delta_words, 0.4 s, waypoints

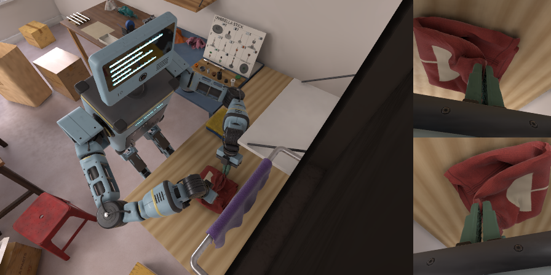R -21 962 380, 26 94 23, -78 6 63, 5. L 53 976 497, -15 94 -31, 81 -6 -59, 4. Base. Camera 1854, -3 81 58, 100 4 0

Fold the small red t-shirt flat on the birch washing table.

R right 18 down 49 near 14 tipaway 8 ccw 4 tipleft 10 open 2 L right 16 down 41 near 11 tipaway 7 cw 4 tipleft 9 close 4
